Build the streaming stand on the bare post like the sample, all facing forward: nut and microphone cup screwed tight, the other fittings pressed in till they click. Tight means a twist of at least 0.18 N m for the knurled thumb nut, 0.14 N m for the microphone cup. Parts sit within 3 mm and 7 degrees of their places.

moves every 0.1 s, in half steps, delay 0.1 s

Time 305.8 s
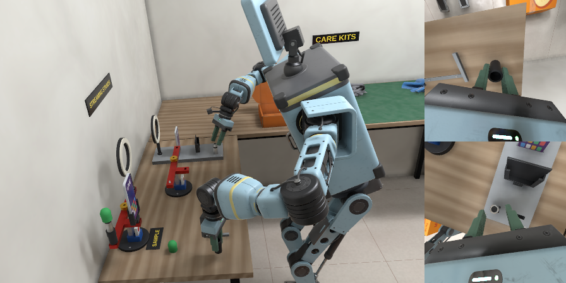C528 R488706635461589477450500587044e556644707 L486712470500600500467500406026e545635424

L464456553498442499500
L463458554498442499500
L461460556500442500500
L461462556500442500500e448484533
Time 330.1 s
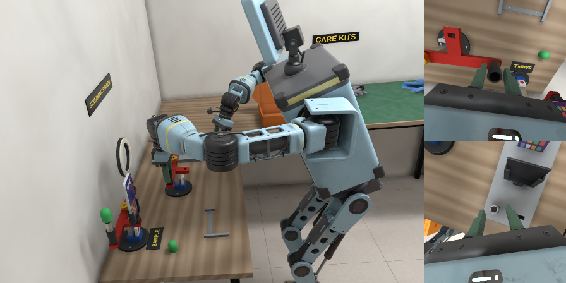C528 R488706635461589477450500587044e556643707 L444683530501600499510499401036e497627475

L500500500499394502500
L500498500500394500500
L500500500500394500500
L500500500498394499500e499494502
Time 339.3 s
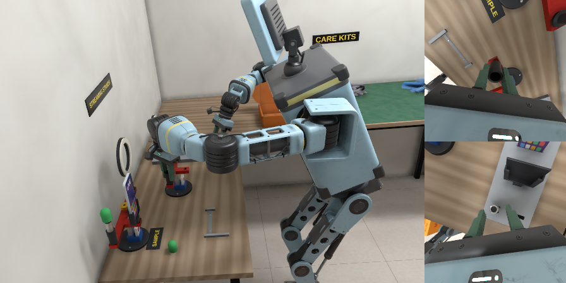C528 R488706635461589477450500587044e556644707 L444683530500600499440500580027e497628474

L499498497501592498500
L499498497500574500500
L499498497500560500500
L499498497500556500500
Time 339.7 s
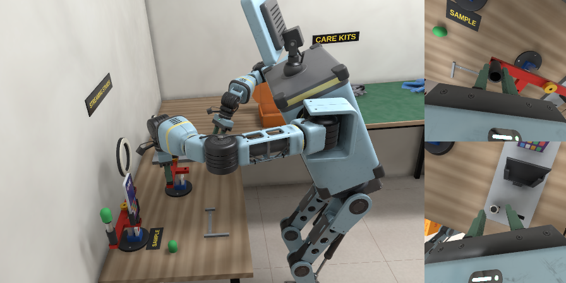C528 R488706635461589477450500587044e556644707 L444683530500600500493500600027e497628474

L499498497500556500500
L499498497500556500500
L501500498500542500500
L501500498500522500500
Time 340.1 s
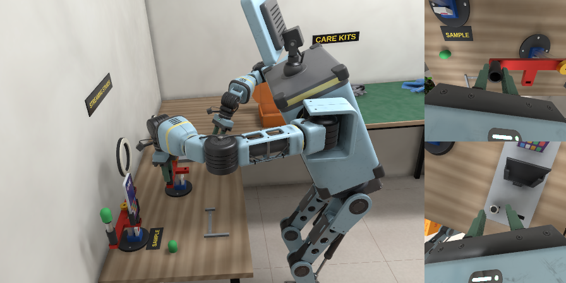C528 R488706635461589477450500587044e556644707 L444683530500600499528501596027e497629474

hold
hold
L500500500500500500500
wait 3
L500500500500500500515
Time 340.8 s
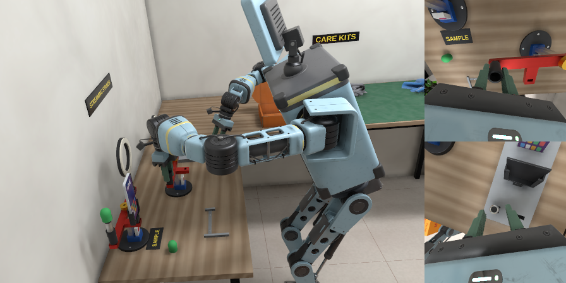C528 R488706635461589477450500587044e556644707 L444683530500600499530501595027e497629474

hold
hold
hold
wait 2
L501478498500504500500
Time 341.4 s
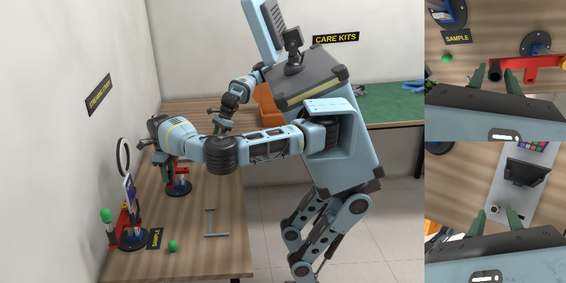C528 R488706635461589477450500587044e556644707 L444683530500600499530501595042e497629474

L502454497
L501438496501500503500
L502442487502496504500
L509464455503494509500
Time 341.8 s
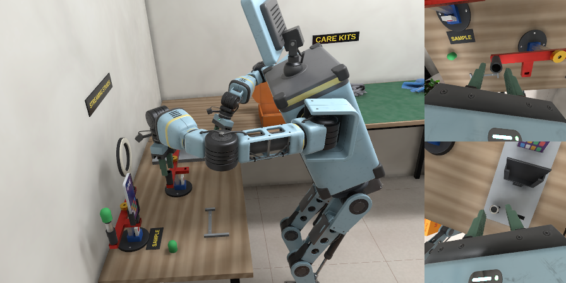C528 R488706635461589477450500587044e556644707 L444672529498600500530500595042e498623472

L519494423504490515516
L523520407505488518500
L522538408505488518500
L521550413503488517500
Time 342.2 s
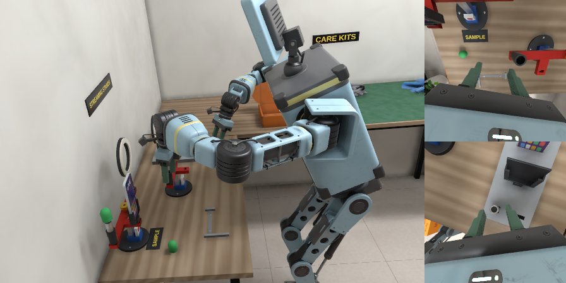C528 R488706634461589477450500587044e556644707 L449675510485599503523501597058e508626452

L519554416503488517500
L516560416505488518500
L514566420504488519500e565524440
L508574428502488518500
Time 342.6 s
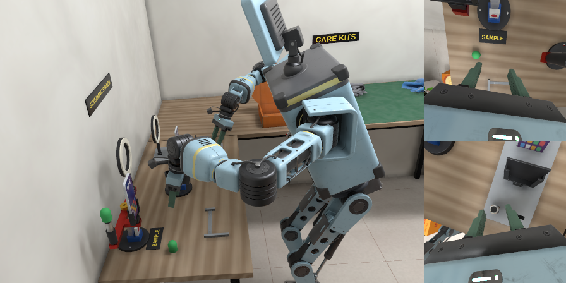C528 R488706635461589477450500587044e556644707 L453688492471596503513501599058e523632436

R500504500 L501578438502488518500
R495522497 L494584449500488517500
R491540492500500500487 L487584462501488516500
R488544492 L486568478501492513500
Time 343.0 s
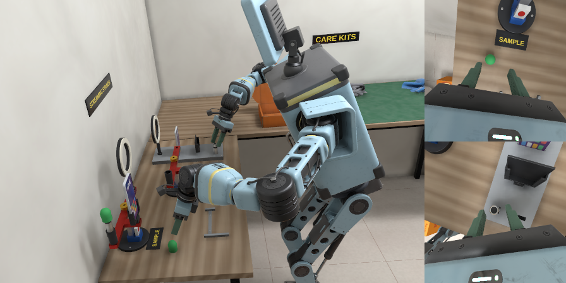C528 R487710634460589477450500587037e554646706 L452706481459591501505501600058e531639431

R492536494 L488548489500494510500
R495520497 L492524497
hold
R500500500 L500500500
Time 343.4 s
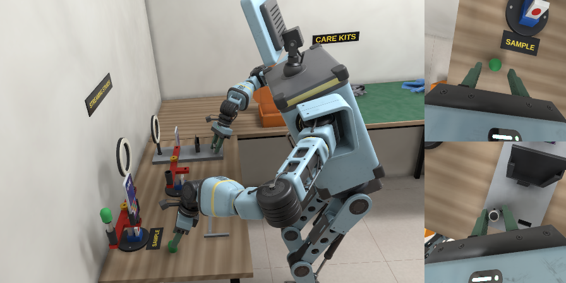C528 R486715633460589477450500587031e553649705 L450712479455589500502501600058e531642431

R500500500500500500469
hold
hold
hold
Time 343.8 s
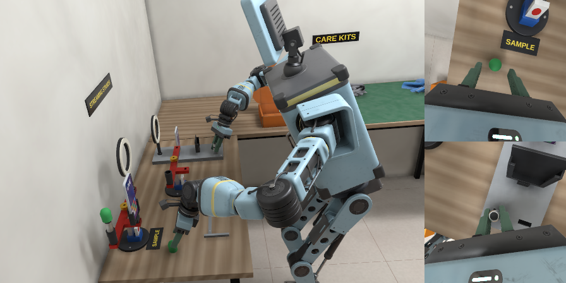C528 R486715633460589477450500587019e553649705 L450712479455589500502501600058e531642431

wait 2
R500480500
R498460496
R489448473
R480446448
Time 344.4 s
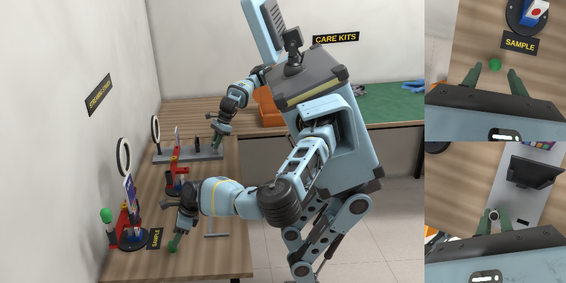C528 R485708631460589477450500587019e551648705 L450712480455589500502501600058e531642432

R471446426498500499500
R465448413
R464448407e403516440
R463450406
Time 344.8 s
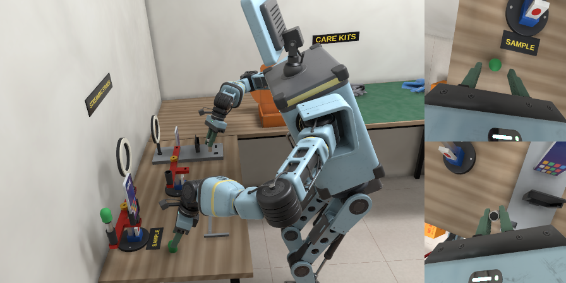C528 R478697613461589477450500586019e533653695 L450712479455589500502501600058e531642432

R463452406
R463456406
R463454406
R463454406
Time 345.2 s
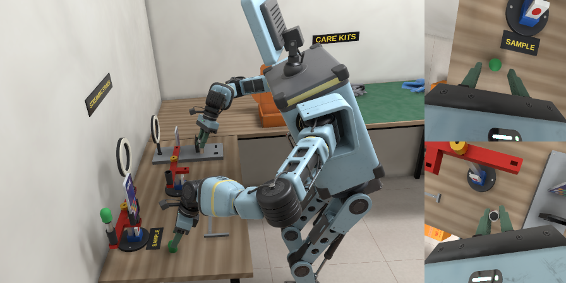C528 R469686592461589477450500586019e513653677 L450712479455589500502501600058e531642432

R463454406
R464456407
R464456405
R464456405
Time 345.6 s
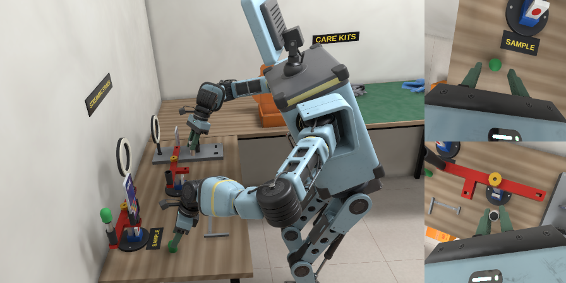C528 R461677572461589477450500587019e500649656 L450712479455589500502501600058e531642432

R463456406
R463458406
R463458406497500501500
R464460405
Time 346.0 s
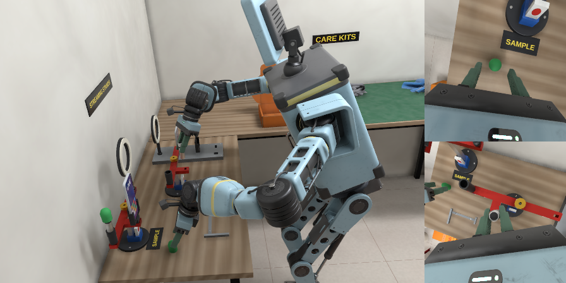C528 R453667551461589477450500587019e494641635 L450712479455589500502501600058e531642432

R463462406
R465468410
R471480429e506476414
R480492452e508492440
